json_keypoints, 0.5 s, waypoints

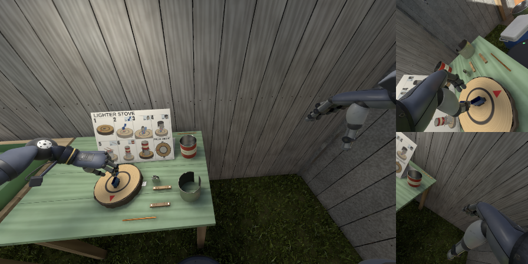R 373 -379 421, 0 0 -100, 100 0 0, 96, tips 15 -12 123, 21 106 124, 4 106 125, -13 107 122, -28 104 102. L 483 349 142, 13 -8 -99, -4 100 -9, 31, tips 15 -24 125, 24 -69 125, 6 -70 125, -10 -40 66, -22 -39 60. Base. Camera 134 -8 650, 75 -7 -65, -9 -100 0
{"right": {"points": [373.5, -379.1, 540.5, 315.4, -379.0, 420.6, 431.4, -379.0, 420.5], "thumb": [14.9, -12.0, 123.1], "index": [21.1, 105.6, 124.2], "middle": [3.9, 106.3, 125.3], "ring": [-12.6, 106.7, 121.6], "little": [-28.2, 104.3, 102.2]}, "left": {"points": [467.3, 358.6, 261.0, 481.6, 374.1, 140.2, 483.7, 323.6, 144.6], "thumb": [15.0, -23.8, 124.5], "index": [23.8, -69.5, 125.4], "middle": [6.3, -69.6, 125.5], "ring": [-10.0, -40.4, 65.7], "little": [-21.5, -39.0, 59.6]}, "base": [0.0, 0.0, 0.000]}

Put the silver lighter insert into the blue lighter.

{"right": {"points": [373.5, -379.1, 540.5, 315.5, -379.0, 420.6, 431.5, -379.1, 420.5]}, "left": {"points": [468.1, 349.2, 274.0, 480.8, 366.5, 153.0, 487.0, 314.5, 157.7], "thumb": [15.1, -23.4, 124.5], "index": [23.8, -70.5, 125.4], "middle": [6.3, -70.6, 125.5], "ring": [-10.1, -40.5, 65.9], "little": [-21.3, -39.5, 59.7]}}
